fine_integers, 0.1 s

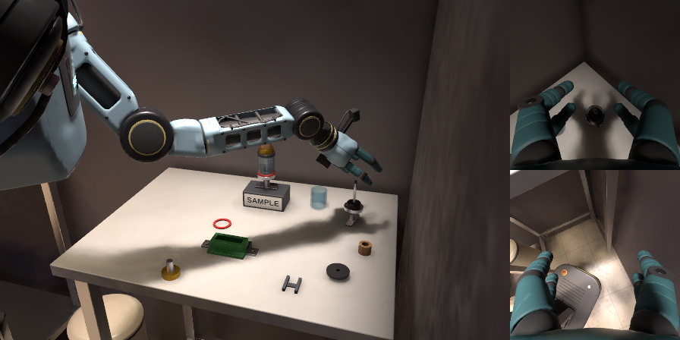R 281 -193 817, 49 38 -78, 46 -88 -14, 112, tips 19 -66 131, 19 66 131, -19 66 131, -19 -66 131. L 688 173 997, 74 7 -67, 10 -100 0, 59, tips 19 38 131, 19 -37 131, -19 -37 131, -19 37 131. Base. Camera 139 -546 1401, 34 84 -42, 93 -38 -2
28051,-19324,81744,-26581,-5884,-8651,11170,1856,-6584,13116,1857,6568,13122,-1857,6568,13122,-1857,-6568,13122,68753,17299,99736,-28266,-1349,-12646,5871,1858,3763,13137,1857,-3728,13107,-1857,-3727,13107,-1857,3732,13105,0,0,0

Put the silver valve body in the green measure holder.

28046,-19317,81748,-26582,-5889,-8665,11170,1856,-6583,13116,1857,6567,13123,-1857,6567,13123,-1857,-6567,13123,68654,17354,97196,-28264,-1347,-12635,5903,1858,3771,13139,1857,-3773,13147,-1857,-3773,13147,-1857,3773,13147,6,-8,-2
